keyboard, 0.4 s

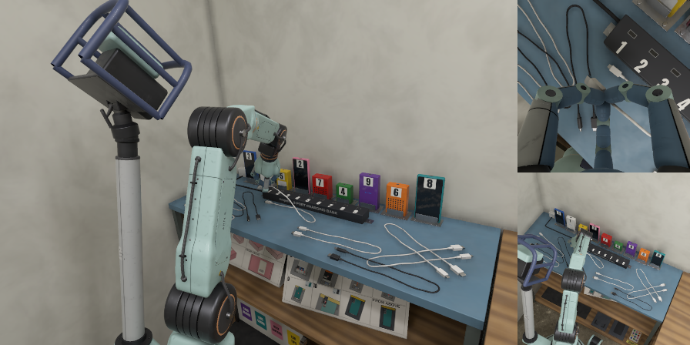R -27 440 1039, -18 89 41, 83 36 -43, 1, tips 0 -7 131, 9 4 132, -9 4 132. Base. Camera 527, -4 34 94, 99 11 0

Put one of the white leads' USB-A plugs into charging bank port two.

> d15 r22 w7 i2 q15 l23 x1 middle 1 -1 0
